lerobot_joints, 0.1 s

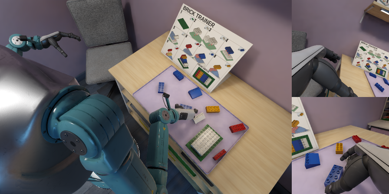R joints -24 31 -4 119 -26 -64 131, 367 -411 48, 65 7 -76, 11 -99 0, 52, tips 15 1 125, 15 92 126, 6 43 74. L joints -14 33 17 119 95 -53 13, 386 232 221, 5 -91 -41, -100 -2 -7, 96, tips 15 12 123, 21 -106 124, 4 -106 125. Torso joints 357. Base. Camera 22 -382 748, 41 23 -88, 41 -91 -5
{"right_j1.pos": -23.8, "right_j2.pos": 31.4, "right_j3.pos": -4.2, "right_j4.pos": 119.0, "right_j5.pos": -25.8, "right_j6.pos": -63.7, "right_j7.pos": 130.6, "right_grip.pos": 55, "right_thumb_x.pos": 15.1, "right_thumb_y.pos": 0.5, "right_thumb_z.pos": 124.7, "right_index_x.pos": 15.1, "right_index_y.pos": 92.5, "right_index_z.pos": 125.6, "right_middle_x.pos": 5.7, "right_middle_y.pos": 43.3, "right_middle_z.pos": 74.1, "left_j1.pos": -14.1, "left_j2.pos": 33.3, "left_j3.pos": 16.6, "left_j4.pos": 119.3, "left_j5.pos": 94.7, "left_j6.pos": -53.4, "left_j7.pos": 13.3, "left_grip.pos": 100, "left_thumb_x.pos": 15.1, "left_thumb_y.pos": 11.9, "left_thumb_z.pos": 123.1, "left_index_x.pos": 21.2, "left_index_y.pos": -105.6, "left_index_z.pos": 124.3, "left_middle_x.pos": 4.1, "left_middle_y.pos": -106.1, "left_middle_z.pos": 125.3, "t1.pos": 357.3, "forward.pos": 0.0, "left.pos": 0.0, "turn_left.pos": 0.0}

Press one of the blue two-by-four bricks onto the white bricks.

{"right_j1.pos": -21.6, "right_j2.pos": 30.3, "right_j3.pos": -5.6, "right_j4.pos": 114.7, "right_j5.pos": -27.2, "right_j6.pos": -61.5, "right_j7.pos": 131.6, "right_grip.pos": 54, "right_thumb_x.pos": 15.2, "right_thumb_y.pos": 0.6, "right_thumb_z.pos": 124.7, "right_index_x.pos": 15.2, "right_index_y.pos": 92.7, "right_index_z.pos": 125.6, "right_middle_x.pos": 5.7, "right_middle_y.pos": 43.3, "right_middle_z.pos": 74.2, "left_j1.pos": -14.1, "left_j2.pos": 33.4, "left_j3.pos": 16.6, "left_j4.pos": 119.3, "left_j5.pos": 94.7, "left_j6.pos": -53.4, "left_j7.pos": 13.3, "left_grip.pos": 100, "left_thumb_x.pos": 15.1, "left_thumb_y.pos": 11.9, "left_thumb_z.pos": 123.1, "left_index_x.pos": 21.2, "left_index_y.pos": -105.6, "left_index_z.pos": 124.3, "left_middle_x.pos": 4.1, "left_middle_y.pos": -106.1, "left_middle_z.pos": 125.3, "t1.pos": 356.7, "forward.pos": -0.1, "left.pos": -0.1, "turn_left.pos": 0.0}
